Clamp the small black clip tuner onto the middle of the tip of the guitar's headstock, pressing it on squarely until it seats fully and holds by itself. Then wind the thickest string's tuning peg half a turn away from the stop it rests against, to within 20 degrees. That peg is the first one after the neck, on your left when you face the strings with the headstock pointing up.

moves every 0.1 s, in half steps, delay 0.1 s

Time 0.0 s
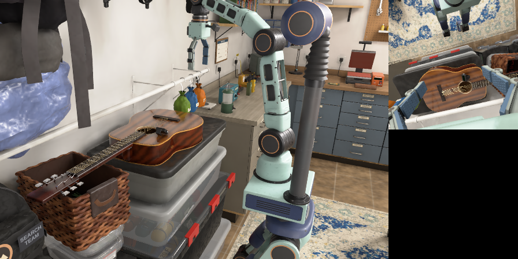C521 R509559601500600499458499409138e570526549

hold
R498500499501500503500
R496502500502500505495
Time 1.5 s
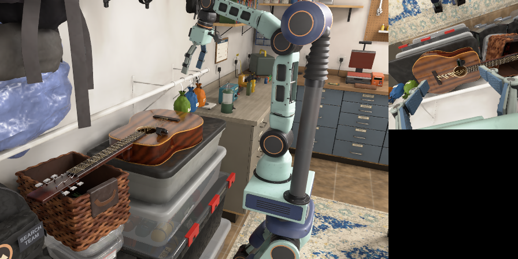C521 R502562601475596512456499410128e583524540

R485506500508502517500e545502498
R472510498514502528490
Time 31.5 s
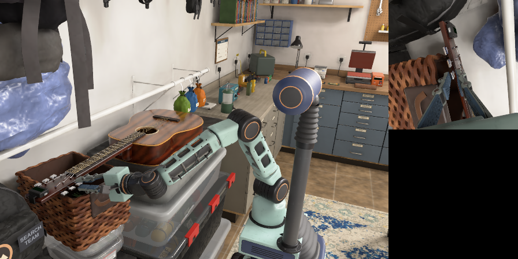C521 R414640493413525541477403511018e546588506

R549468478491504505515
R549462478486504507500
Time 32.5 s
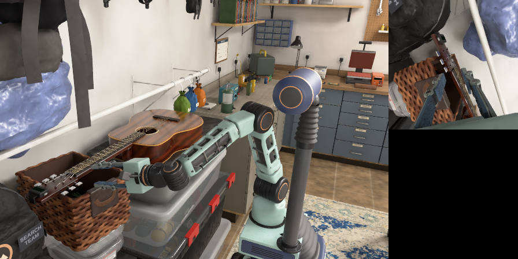C521 R430628486413525542484404524045e556583510

hold
hold
R500502500
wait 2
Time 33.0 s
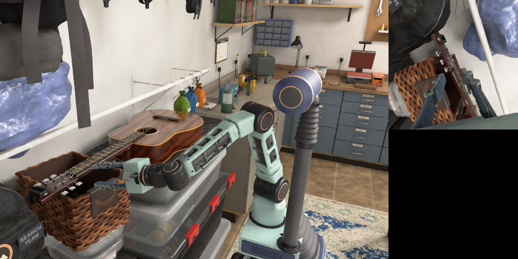C521 R430628486413525542484404524045e556583510

hold
hold
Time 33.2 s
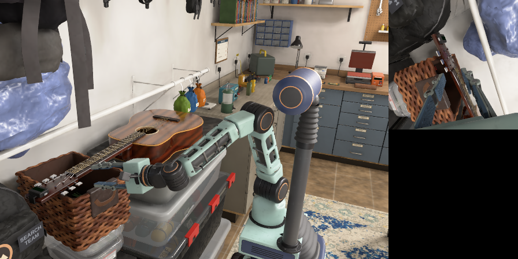C521 R430628486413525542484404524045e556583510

hold
hold
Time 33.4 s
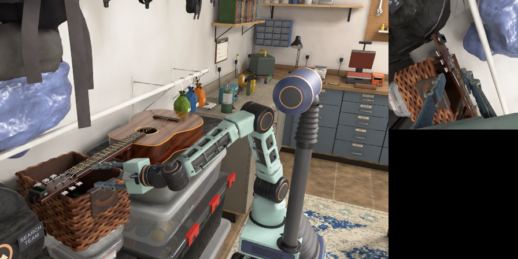C521 R430628486413525542484404524045e556583510

hold
hold
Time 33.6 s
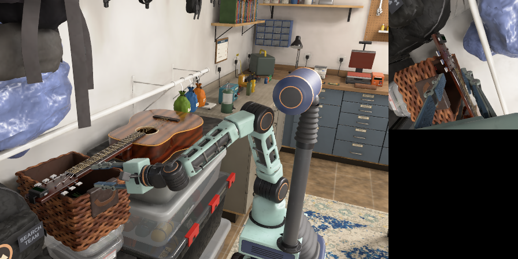C521 R430628486413525542484404524045e556583510

hold
hold
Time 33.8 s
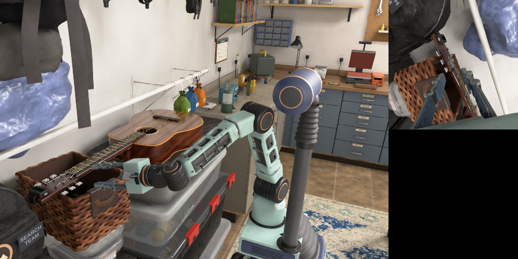C521 R430628486413525542484404524045e556583510

done
